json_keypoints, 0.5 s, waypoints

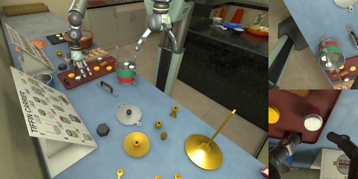R 686 -180 941, 25 6 -97, -25 97 0, 45, tips 0 -32 145, 23 102 129, 0 30 146, -23 101 131. L 449 244 1182, -1 0 -100, 83 -56 0, 126, tips 0 85 139, 23 -84 140, 0 -84 140, -23 -84 140. Base. Camera 937 600 1456, -53 -53 -67, -72 69 2
{"right": {"points": [656.0, -188.1, 1057.1, 694.3, -211.6, 941.2, 678.1, -149.1, 941.2], "thumb": [0.0, -31.9, 144.6], "index": [23.0, 102.5, 129.2], "middle": [0.0, 30.4, 146.4], "ring": [-23.0, 101.0, 130.7]}, "left": {"points": [449.4, 244.6, 1301.5, 509.4, 203.6, 1181.3, 388.0, 284.9, 1181.7], "thumb": [0.0, 85.5, 138.7], "index": [23.0, -83.9, 140.4], "middle": [0.0, -83.7, 140.3], "ring": [-23.0, -84.4, 140.2]}, "base": [0.0, 0.0, 0.000]}

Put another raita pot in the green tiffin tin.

{"right": {"points": [655.3, -187.4, 1032.8, 694.6, -214.7, 916.9, 676.5, -144.6, 916.9], "thumb": [0.0, -35.9, 144.6], "index": [23.0, 102.4, 129.3], "middle": [0.0, 34.4, 146.4], "ring": [-23.0, 103.7, 128.8]}, "left": {"points": [449.4, 244.3, 1301.6, 509.5, 203.4, 1181.3, 388.1, 284.8, 1181.8], "thumb": [0.0, 85.7, 138.1], "index": [23.0, -84.7, 140.3], "middle": [0.0, -83.8, 140.3], "ring": [-23.0, -84.5, 140.1]}}
